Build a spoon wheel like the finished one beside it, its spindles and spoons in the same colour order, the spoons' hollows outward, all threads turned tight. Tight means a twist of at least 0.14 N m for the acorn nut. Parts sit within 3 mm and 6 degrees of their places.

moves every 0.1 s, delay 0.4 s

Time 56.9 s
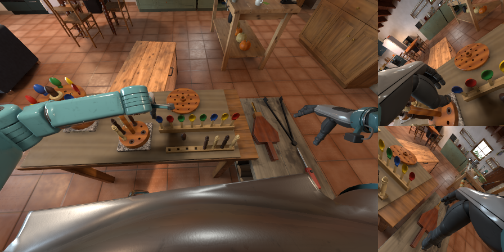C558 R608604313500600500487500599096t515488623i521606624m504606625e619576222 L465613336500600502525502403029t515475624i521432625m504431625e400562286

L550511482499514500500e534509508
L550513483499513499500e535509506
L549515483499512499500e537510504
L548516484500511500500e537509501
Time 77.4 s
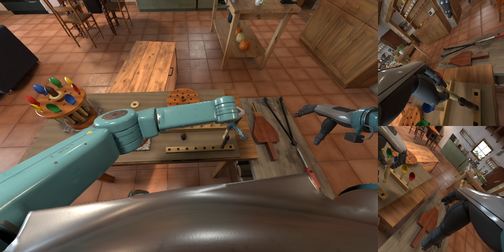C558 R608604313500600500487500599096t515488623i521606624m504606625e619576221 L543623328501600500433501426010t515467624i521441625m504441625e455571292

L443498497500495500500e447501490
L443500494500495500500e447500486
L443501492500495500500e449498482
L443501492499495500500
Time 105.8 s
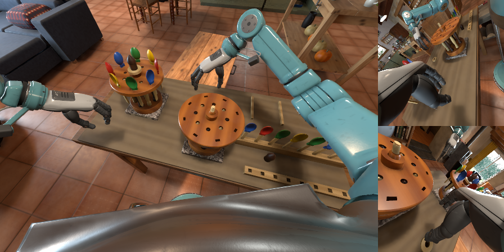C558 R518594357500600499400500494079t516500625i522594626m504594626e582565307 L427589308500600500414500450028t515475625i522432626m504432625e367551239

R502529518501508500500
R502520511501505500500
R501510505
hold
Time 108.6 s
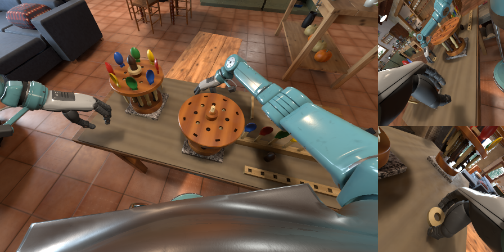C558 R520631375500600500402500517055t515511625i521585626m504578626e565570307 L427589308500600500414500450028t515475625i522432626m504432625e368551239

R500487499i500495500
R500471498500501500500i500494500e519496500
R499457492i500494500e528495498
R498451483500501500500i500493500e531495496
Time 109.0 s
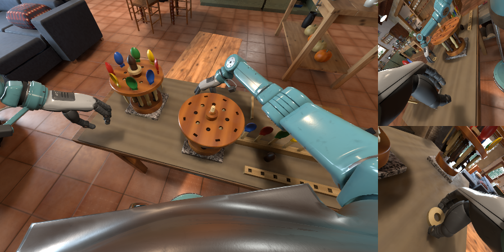C558 R520631375500600500402500517050t515513625i521581626m504575626e565570307 L427589308500600500414500450028t515475625i522432626m504432625e368551239

R497450477i500493500e530495495
R496450474499501500500i500493500
R496451471499502501500i500493500
R496453469i500493500
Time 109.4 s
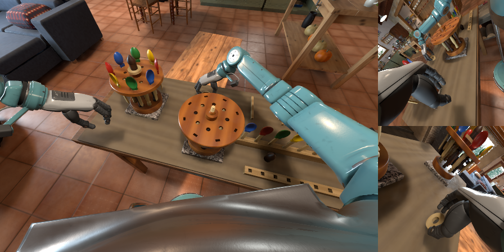C558 R520620373500600500402500518048t515511625i521575626m504575626e573569307 L427589308500600500414500450028t515475625i522432626m504432625e367551239

R497456465500501500500i500493500
R497457463499501500500i500493500
R497460460499501500500i500492500
R498464457i500492500
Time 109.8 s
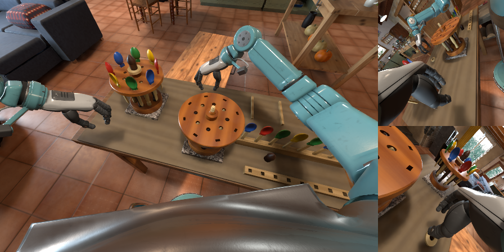C558 R519599362500600500402500521044t515511625i521566626m504574626e584567305 L427589308500600500414500450028t515475625i522432626m504432625e368551239

R499468454500501500500t500505500i500496499m500498500
R500474451499501501500t500511499i499495497m500496499
R500482449499501501500t500507500i500497499m500495500
R499490451499502500500t500507500m500495500
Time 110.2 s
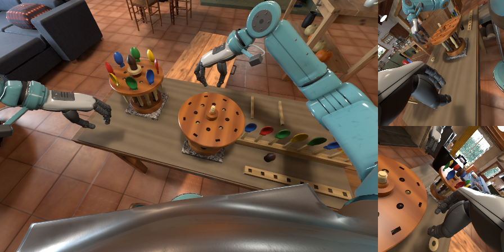C558 R518581347501600500403500522039t515511625i521557626m504574626e591563303 L427589308500600500414500450028t515475625i522432626m504432625e368551239

R499499462t500506500m500495500
R499505475499501500500t500507500m500495500
R499505488t500507500m500495500
Rt500506500m500495500
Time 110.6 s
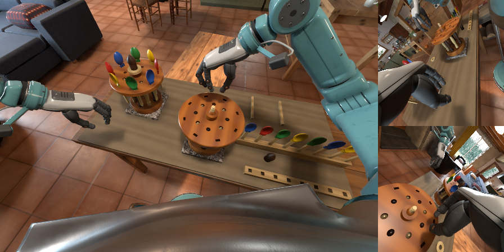C558 R518570326500600501403500524026t515519624i521550625m504571625e598561301 L427589308500600500414500450028t515475625i522432626m504432625e368551239

Rt500506500m500495500
Rt500506500m500495500
Rt500506500m500495500
Rt500506500m500495500
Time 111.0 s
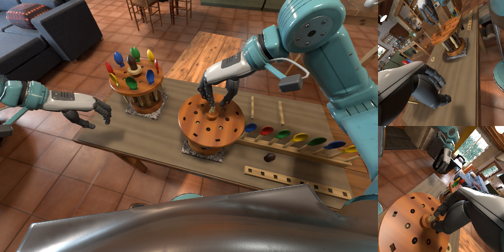C558 R518571315501600501404500526016t515527625i521551626m504565625e600561299 L427589308500600500414500450028t515475625i522432626m504432625e367551239

R500498500t499500500i500507500m500502500
R500491500t500493500i500513501m500509500
R500484500t500487500i500519500m500514500
R500484501t500483500i500520500m500516500
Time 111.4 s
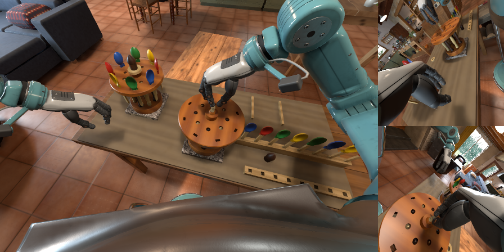C558 R518571315500600500403500526006t515534625i521551626m504558626e600561299 L427589308500600500414500450028t515475625i522432626m504432625e368551239

R501489504500501500500t500482500i500518500m500517500
R501498510t500482500i500518500m500518500
R502505517t500482500i500518500m500517500
R503512524t500487499i500513499m500512499
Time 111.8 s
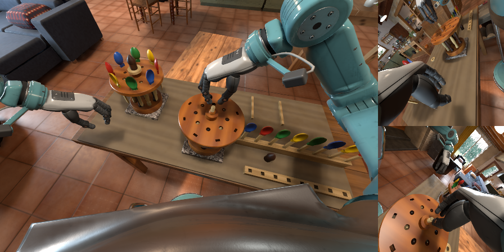C558 R518567315500600500403500526019t515529625i521563626m504565625e599559300 L427589308500600500414500450028t515475625i522432626m504432625e367551239

R504517530500501500500
R504521534m500503500
R504523536t500499500
R504524537
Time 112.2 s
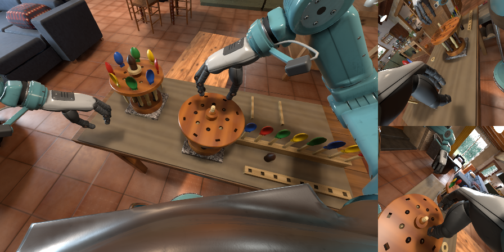C558 R518565319500600500404500527065t515507625i521587626m504587626e598558301 L427589308500600500414500450028t515475625i522432626m504432625e368551239

R505524537501501500500
R504525536
R503526535501501500500
R503528534
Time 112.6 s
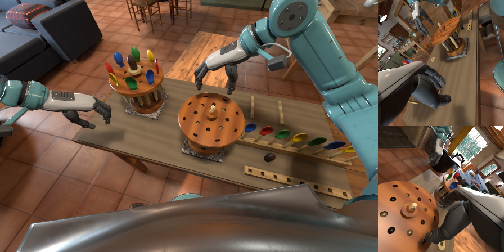C558 R520574332500600499404500528079t515500624i522594625m504594625e598562300 L427589308500600500414500450028t515475625i522432626m504432625e367551239

R503529533500502500500
R503531532
R502532531501502500500
R501532529
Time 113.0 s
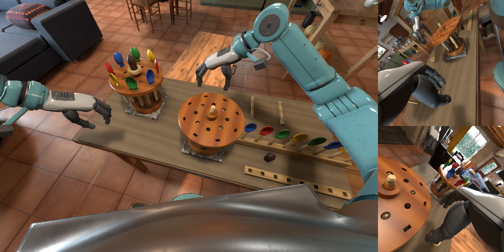C558 R521584348500600500404500529079t515500624i522594625m504594625e594565301 L427589308500600500414500450028t515475625i522432626m504432625e367551239

R501532529501502500500
R501532528
R501532527500502500500
R501529524
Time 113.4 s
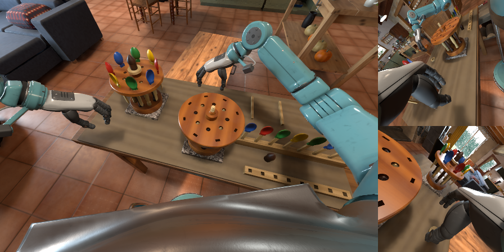C558 R522597362500600499405500531079t515500624i522594625m504594625e588567303 L427589308500600500414500450028t515475625i522432626m504432625e368551239

R501525521501501500500
R501519515501501500500
R501514509501502500500
R500508505
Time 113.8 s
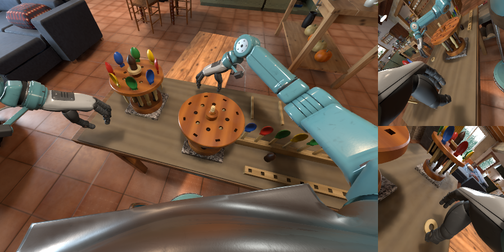C558 R523611373500600499406500533079t515500624i522594625m504594625e579569306 L427589308500600500414500450028t515475625i522432626m504432625e367551239

hold
hold
hold
R500507499t500504500i500496500m500497500
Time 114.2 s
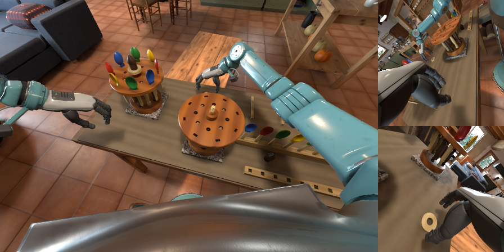C558 R523620380500600500406500534079t515500624i522594625m504594625e570568308 L427589308500600500414500450028t515475625i522432626m504432625e368551239

R500514499t500506500i500494500m500495500
R500519500t500506500i500494500m500495500
R500519501t500505500i500495500m500495500
R500516500t500502500i500499500m500499500
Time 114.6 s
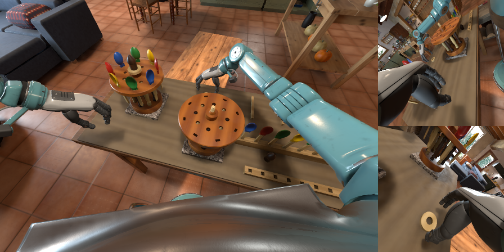C558 R523621381500600500406500535079t515500624i522594625m504594625e570568308 L427589308500600500414500450028t515475625i522432626m504432625e368551239

R500511500t500506500i500496500m500498500
Rt500501500i500499500m500498500
R500501500t500503500i500497500
Rt500499500i500501500m500498500
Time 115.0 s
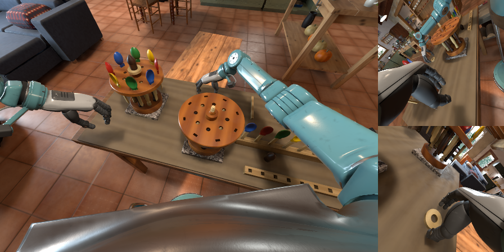C558 R523628380500600500406500535066t515506624i521587625m504589625e567569308 L427589308500600500414500450028t515475625i522432626m504432625e368551239

hold
Rt500502500i500497500m500497500
Rt500505500i500494500m500495500
Rm500495500
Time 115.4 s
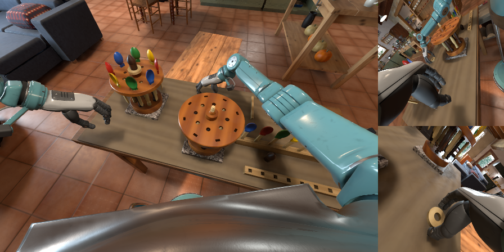C558 R523631380500600500406500535061t515510624i521584625m504586625e565569308 L427589308500600500414500450028t515475625i522432626m504432625e368551239

Rt500505500i500495500m500495500
Rt500504500i500495500m500495500
Rt500504500i500495500m500495500
Rt500499500i500501500m500495500
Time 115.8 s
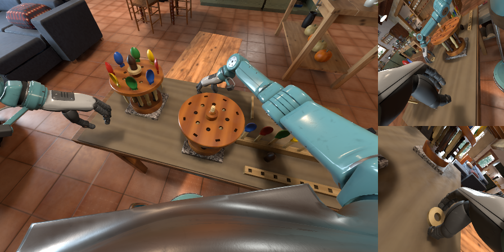C558 R523631380500600500406500535054t515512624i521581625m504582625e565569308 L427589308500600500414500450028t515475625i522432626m504432625e368551239

Ri499500500m500499500
Rt500506500i500497500
Rt501512499i500493499m500498499
Rt501515498i500491499m500496499
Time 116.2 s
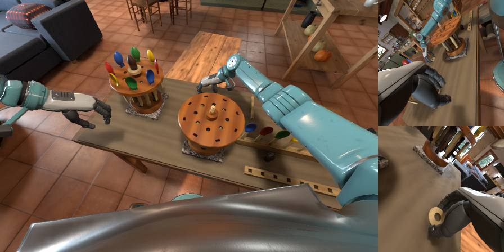C558 R523631380500600500406500535048t515514624i521577625m504576626e565569308 L427589308500600500414500450028t515475625i522432626m504432625e368551239

hold
Rt501514498i499490499m500494499
hold
hold
hold
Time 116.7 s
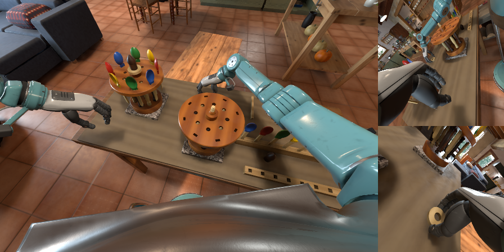C558 R523631380500600500406500535046t515516624i521577625m504576625e565569308 L427589308500600500414500450028t515475625i522432626m504432625e368551239

R500492500
R500483498500499500500
R500475492500497500500
R500470484500495500500e527500495
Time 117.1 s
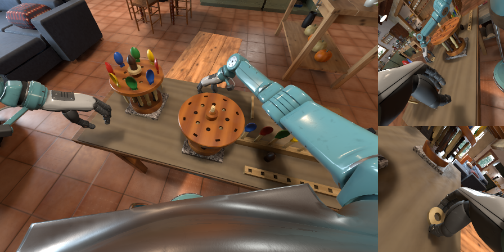C558 R523631380500600500406500535045t515516624i521576626m504576626e565569308 L427589308500600500414500450028t515475625i522432626m504432625e368551239

R501462477500493500500e532497494
R500456473500492500500
R500453470499491500500
R499452469499491500500
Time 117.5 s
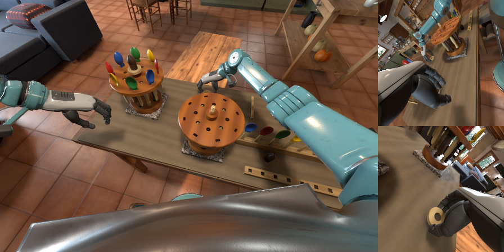C558 R523624379500600500406500533045t515516624i521576626m504576626e570570307 L427589308500600500414500450028t515475625i522432626m504432625e368551239

R499453469499491500500
R498454467499491500500
R495455465499490500500
R493457463499489501500
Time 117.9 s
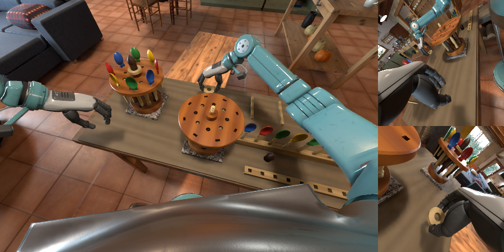C558 R523607368500600501403500523045t515516624i521576626m504576626e582568305 L427589308500600500414500450028t515475625i522432626m504432625e368551239

R492460461499488501500
R492464458499488500500t499514498
R493471453500488500500
R494478449500488500500e508495498
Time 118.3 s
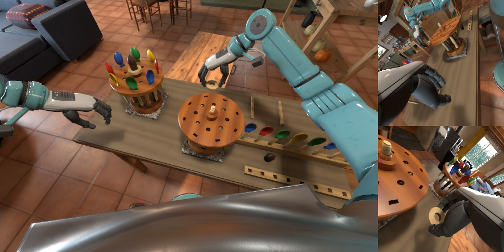C558 R522588354501600500400501509045t515516624i521576626m504576626e589564304 L427589308500600500414500450028t515475625i522432626m504432625e367551239

R495487448499488500500
R497493452499489500500
R498499465499491501500
R499503479499493501500
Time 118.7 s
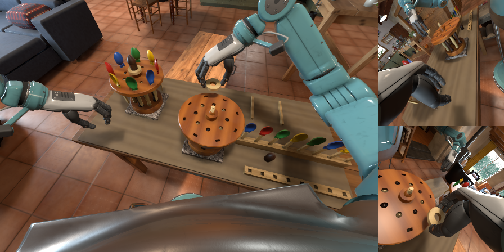C558 R519573336501600501400501493045t514516624i521576626m504576626e592561304 L427589308500600500414500450028t515475625i522432626m504432625e368551239

R499503491
R499501497499498500500t502514498
hold
hold
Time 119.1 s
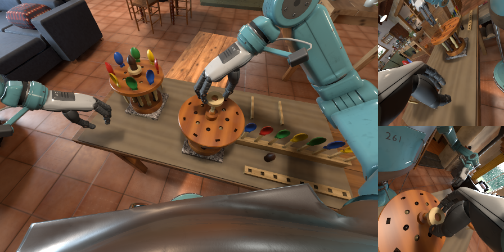C558 R518570317501600501403501477045t514516624i521576626m504576626e595561303 L427589308500600500414500450028t515475625i522432626m504432625e368551239

R500505500499500500500
R499510500498500500500
R499513500
R500515500
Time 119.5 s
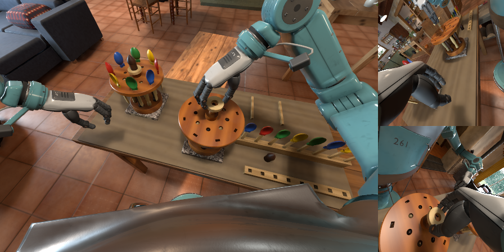C558 R518570314500600500404500474045t515516624i521576626m504576626e595562302 L427589308500600500414500450028t515475625i522432626m504432625e368551239

R500514500
R500511500
R500509500
R500507500
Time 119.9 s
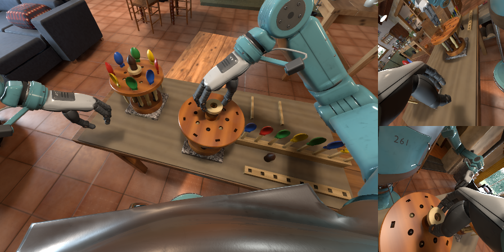C558 R517574314500600498404500474045t515516624i521576626m504576626e595564301 L427589308500600500414500450028t515475625i522432626m504432625e368551239

hold
hold
hold
Re494510499
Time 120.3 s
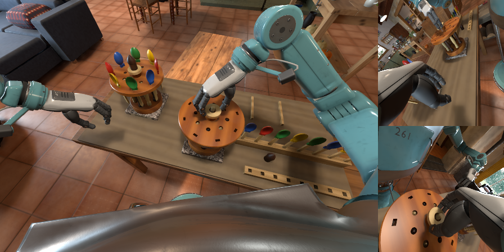C558 R518579314500600498404500474045t515516624i521576626m504576626e596566299 L427589308500600500414500450028t515475625i522432626m504432625e368551239

Re485521497
Re479525497
R500501500500500500500e477525496
Re480520496
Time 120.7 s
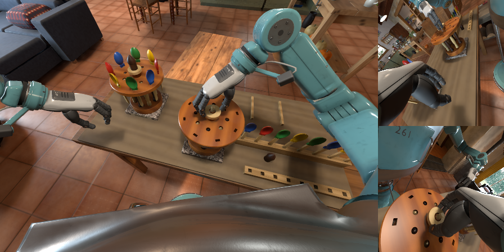C558 R518580314500600498404500474045t515516624i521576626m504576626e596566299 L427589308500600500414500450028t515475625i522432626m504432625e368551239

hold
hold
hold
R500500500t500508499i500495499m500497499
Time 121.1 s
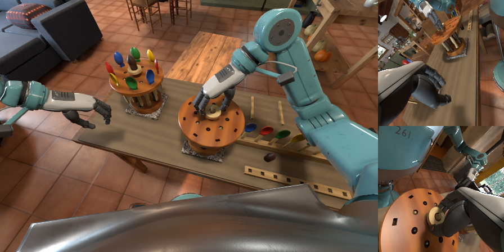C558 R518580314500600498404499474045t515516624i521576626m504576626e588576298 L427589308500600500414500450028t515475625i522432626m504432625e368551239

Rt500501500i500499500m500499500e504496501
R500499500t500499500i500501500m500501500
R500497500t500499500i500502500m500502500e507492503
R500489501t500498500i500502500m500502500e509485507
R501481500t500498500i500503500m500503500e510478509
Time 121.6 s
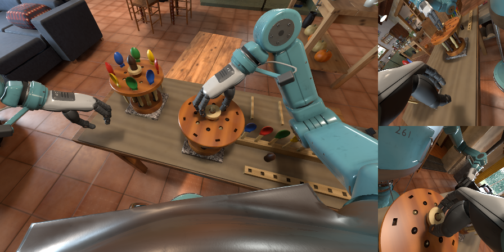C558 R517580314500600498404500473046t515515624i521576626m504576626e586578297 L427589308500600500414500450028t515475625i522432626m504432625e368551239

R505481499501502500500t500493500i500507500m500508500e514478506
R511486497501504500500i500507500m500508500e521482499
R526489495501507501500t500496500e531487489
R540490492501508501500
